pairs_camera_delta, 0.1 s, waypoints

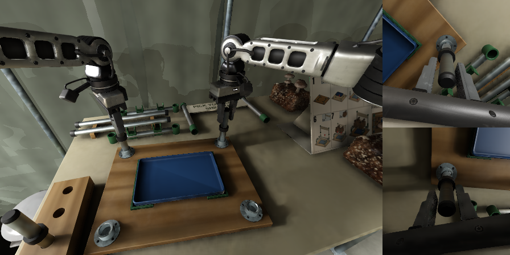R 113 -33 527, 0 81 59, -90 26 -36, 31. L -223 -5 486, 0 80 60, -66 -45 60, 31. Base. Camera 426, 0 -80 -60

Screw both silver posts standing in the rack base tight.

R: position x=-1 y=+0 z=-1 rotation rx=+0.1 ry=+0.7 rz=+0.5 grip=-31 | L: position x=+0 y=+0 z=+0 rotation rx=-0.1 ry=+0.2 rz=+0.1 grip=-31 | base forward=+0 left=+0 turn_left=+0.0
